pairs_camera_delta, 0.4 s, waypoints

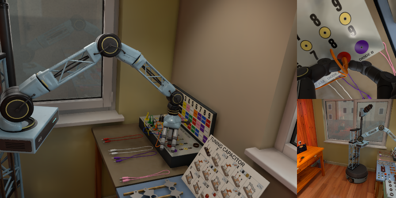R 128 255 1528, -7 96 26, -23 24 -94, 11, tips 0 -20 158, 30 125 157, 0 14 160, -30 124 157. Base. Camera 1631, 8 -93 -35

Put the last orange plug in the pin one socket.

position x=+0 y=+0 z=+0 grip=-11 thumb thumb_x=+0 thumb_y=+14 thumb_z=-8 index index_x=+0 index_y=-7 index_z=+6 middle middle_x=+0 middle_y=-19 middle_z=-12 ring ring_x=+0 ring_y=-7 ring_z=+6 | base forward=+0 left=+0 turn_left=+0.0
